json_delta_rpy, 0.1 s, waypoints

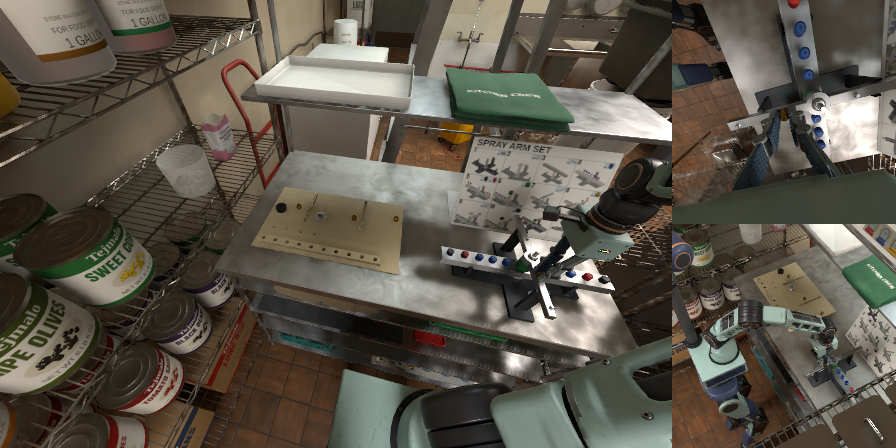R 428 -271 144, 1 0 -100, 100 0 1, 16. Base. Camera -4 154 678, 65 16 -75, 24 -97 0

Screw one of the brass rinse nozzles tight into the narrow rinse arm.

{"arm": {"position": {"x": 0.0, "y": 0.0, "z": -1.0}, "rotation": {"roll": 0.1, "pitch": -0.1, "yaw": -35.2}, "grip": 0.00}, "base": {"forward": -0.1, "left": 0.3, "turn_left": 0.0}}
